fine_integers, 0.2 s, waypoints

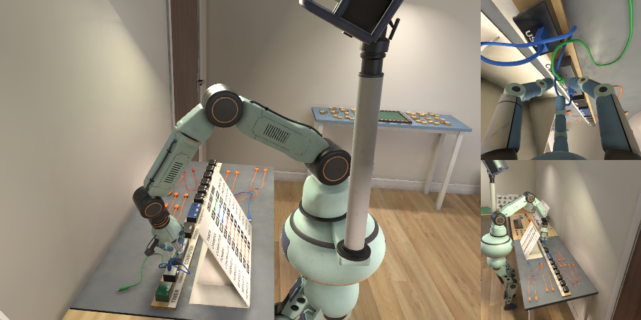R 454 62 77, -20 -38 -90, 64 -75 17, 29, tips 0 -22 146, 19 11 147, -20 11 146. Base. Camera 190 1021 843, 6 -91 -41, -100 -8 4
45398,6230,7717,26467,9275,-4663,2897,0,-2242,14631,1934,1103,14654,-1996,1094,14630,0,0,0

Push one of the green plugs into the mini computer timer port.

45197,6267,7242,24947,10932,-4236,2922,0,-2284,14621,1964,1113,14665,-2004,1147,14644,-1,-7,-1
